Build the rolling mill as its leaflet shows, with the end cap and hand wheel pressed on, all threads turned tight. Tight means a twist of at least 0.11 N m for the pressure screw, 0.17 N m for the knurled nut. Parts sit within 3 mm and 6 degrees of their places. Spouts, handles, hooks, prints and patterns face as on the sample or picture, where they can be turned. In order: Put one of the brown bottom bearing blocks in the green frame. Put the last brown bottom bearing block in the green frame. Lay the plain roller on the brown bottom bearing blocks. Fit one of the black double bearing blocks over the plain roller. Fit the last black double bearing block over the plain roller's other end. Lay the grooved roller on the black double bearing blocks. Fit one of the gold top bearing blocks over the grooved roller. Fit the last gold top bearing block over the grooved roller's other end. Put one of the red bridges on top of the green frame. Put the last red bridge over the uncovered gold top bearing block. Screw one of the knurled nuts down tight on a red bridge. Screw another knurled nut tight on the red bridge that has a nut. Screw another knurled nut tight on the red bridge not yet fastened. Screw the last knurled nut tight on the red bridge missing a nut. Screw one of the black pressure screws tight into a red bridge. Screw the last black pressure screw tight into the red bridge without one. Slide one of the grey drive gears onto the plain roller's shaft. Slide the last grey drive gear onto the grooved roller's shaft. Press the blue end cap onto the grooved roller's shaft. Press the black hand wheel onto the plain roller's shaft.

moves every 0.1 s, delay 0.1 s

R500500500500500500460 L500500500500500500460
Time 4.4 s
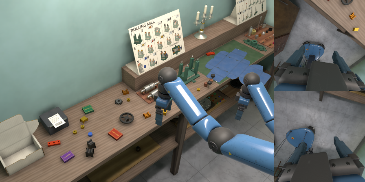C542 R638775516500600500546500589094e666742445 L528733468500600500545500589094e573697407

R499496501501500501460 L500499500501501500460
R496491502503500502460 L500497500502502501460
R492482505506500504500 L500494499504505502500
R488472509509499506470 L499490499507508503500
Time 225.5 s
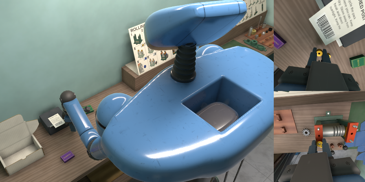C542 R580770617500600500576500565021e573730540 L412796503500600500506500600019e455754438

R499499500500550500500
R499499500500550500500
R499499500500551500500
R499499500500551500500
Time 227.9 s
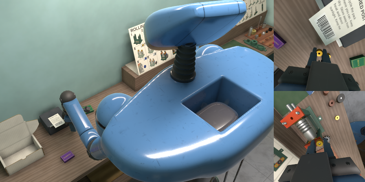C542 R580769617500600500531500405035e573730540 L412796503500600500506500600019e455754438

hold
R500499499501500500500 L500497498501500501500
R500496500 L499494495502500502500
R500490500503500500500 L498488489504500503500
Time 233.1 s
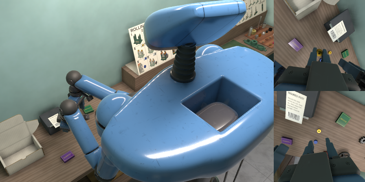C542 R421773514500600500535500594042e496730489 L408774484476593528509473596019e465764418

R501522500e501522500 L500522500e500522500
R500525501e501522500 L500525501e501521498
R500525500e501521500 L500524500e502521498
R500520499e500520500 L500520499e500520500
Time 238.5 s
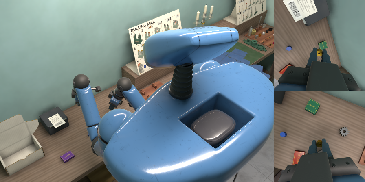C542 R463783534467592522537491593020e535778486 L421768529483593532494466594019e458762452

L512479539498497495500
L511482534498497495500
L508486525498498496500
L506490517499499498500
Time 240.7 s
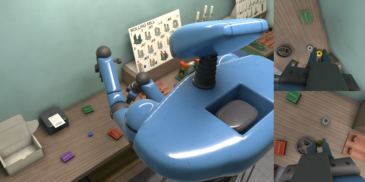C542 R488783547467591523537490592020e558779497 L452756564490596527485472595019e479741482

B490452500
B490449500
B489447500
L500500500 B489445500
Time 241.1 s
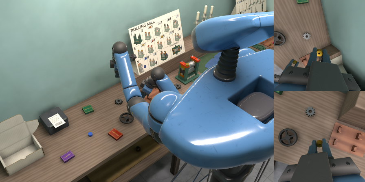C542 R508783558467591523537490592020e577779507 L472756575490596527485472595019e498741493

B489444500
B488443500
B488442500
B488442500
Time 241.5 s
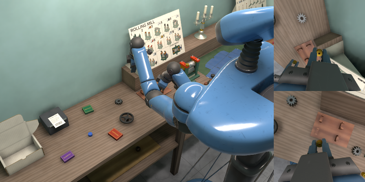C542 R531783570466591523537490592020e600779520 L495756587490596527485472595019e521741505

B488442500
B488443500
B489444500
B489445500
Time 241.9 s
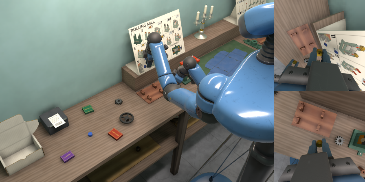C542 R554783582466591523537490592020e623779532 L518756599490596527485472595019e544741517

B489447500
B490449500
B490451500
L499500499500500499500 B490454500
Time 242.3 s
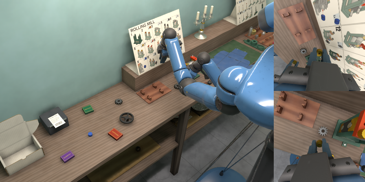C542 R575783594466591523537490592020e645779544 L539756611490596527485472595019e565741529

B491457500
L500499499 B492461499
B493464500
B494468500
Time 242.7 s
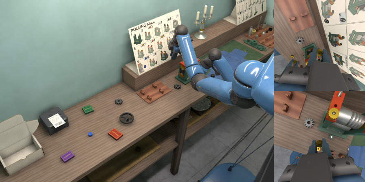C542 R593783603466591523537490592020e662779553 L556756620491596527485472595019e583741538

B495472500
B495477500
B496481500
B497486500
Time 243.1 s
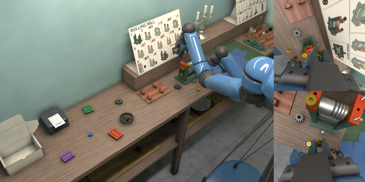C542 R603783609466591523537490592020e674779559 L567756626491596527485472595019e594741545

B498490500
B499495500
hold
hold
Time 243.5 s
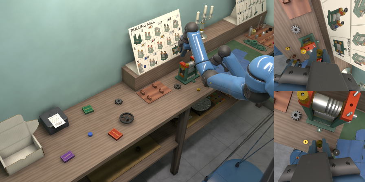C542 R606783611466591523537490592020e678779562 L570756628491596527485472595019e599741547

L500502499498500499500
L501505499496500498500
L503509499492500497500
L503513498488500496500
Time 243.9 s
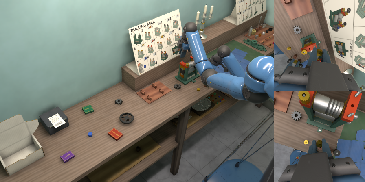C542 R606783610467591523537490592020e678779561 L570758627493597522484477596019e598739547

L503515497487500496500
L502514497488500496500
L502509497491500497500
L502504498495500498500
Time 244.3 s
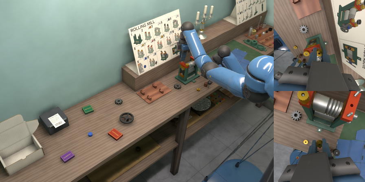C542 R606783610466591523537490592020e678779562 L571765626499600503483497599019e597731552

L501502498498500499500
hold
hold
hold
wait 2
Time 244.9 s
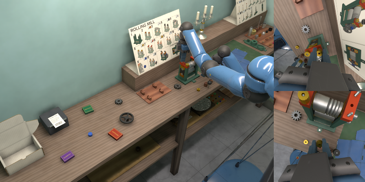C542 R606783610466591523537490592020e678779562 L571766625500600500483500599019e597728553

L501499501
hold
hold
L500500500
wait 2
L501501500
L501503500499500500500
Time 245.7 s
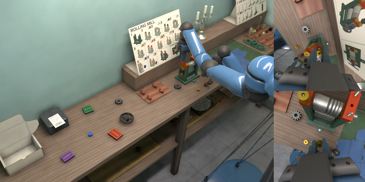C542 R606783610466591523537490592020e678779561 L572766626500600500483500599019e597728553

L501506500
L500506500
L500506499
L500505499
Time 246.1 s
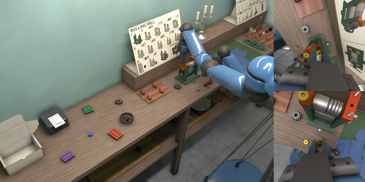C542 R606783610466591523537490592020e678779561 L572768626500600499483501599019e597728553

L500505500
L500503500
hold
hold
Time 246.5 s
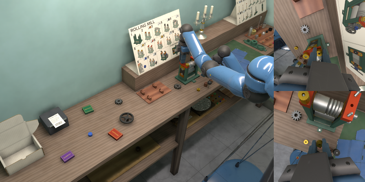C542 R606783610466591523537490592020e678779561 L572769626500600500483500599019e597728553

L501502500500522500500
L501502500500544500500
L501502500500551500500
L501502500500552500500
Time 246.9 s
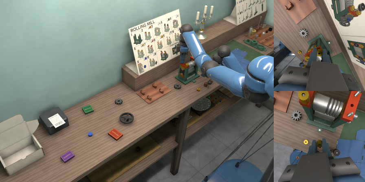C542 R606783610466591523537490592020e678779561 L572769626500600500516500599019e597728553

L501502500500552500500
L501502500500552500500
L501502500500553500500
L501502500500553499500
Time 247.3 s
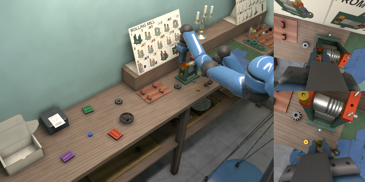C542 R606783610466591523537490592020e678779561 L572769626500600500581500559019e597729553

L500502500500552499500
L500502500500552500500
L500502500500552500500
L500502500500553500500
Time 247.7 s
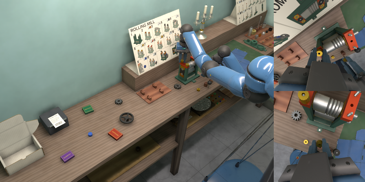C542 R606783610466591523537490592020e678779561 L572769626500600500599500483019e597729552

L500502500500553500500
L500502500499552500500
L500502500499552500500
L500502500500552500500
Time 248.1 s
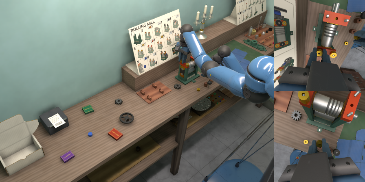C542 R606783610466591523537490592020e678779562 L572769626500600500557500418019e597729553

L500502500500552499500
L500502500499553499500
L500502500500553500500
L500502500500552500500
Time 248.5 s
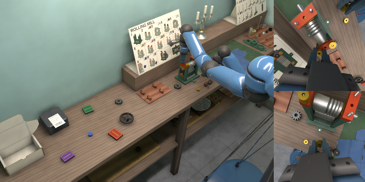C542 R606783610466591523537490592020e678779561 L572770626500600500481500402019e597728553

L500502500500552500500
L500502500500549500500
L500502500500530500500
L500502500500511500500
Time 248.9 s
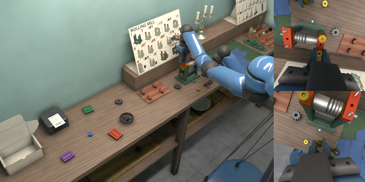C542 R606783610466591523537490592020e678779561 L572770626500600500418500443019e597729552

hold
hold
L500502500500500500512
hold
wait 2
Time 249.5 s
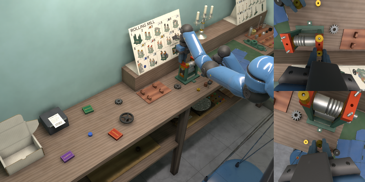C542 R606783610466591523537490592020e678779562 L572770626500600500413500451019e597729552

hold
hold
L500499500500496500500
L501499500500478500500
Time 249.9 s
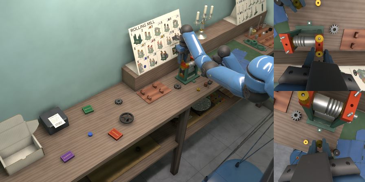C542 R606783610467591523537490592020e678779562 L572770626500600500413500451031e597729552

L500499500500459500500
L500499500500451500500
L500499500500449500500
L500500500500448500500
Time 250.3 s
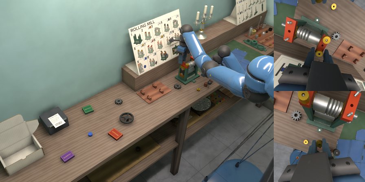C542 R606783610466591523537490592020e678779562 L572770626500600500449500414031e597729552

L500500499500448500500
L500499499500449500500
L500499500500449500500
L500500500500449500500
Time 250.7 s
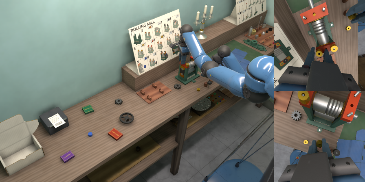C542 R606783610466591523537490592020e678779562 L572770626500600500526500403031e597729552

L501500500500449500500
L501500500499449500500
L500499500499448500500
L500499499500448501500
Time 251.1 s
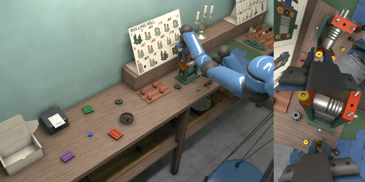C542 R606783610466591523537490592020e678779561 L572770626500600499587499450031e597729552

L500500499500449501500
L500500500500449500500
L500499500500449500500
L500500500500449500500
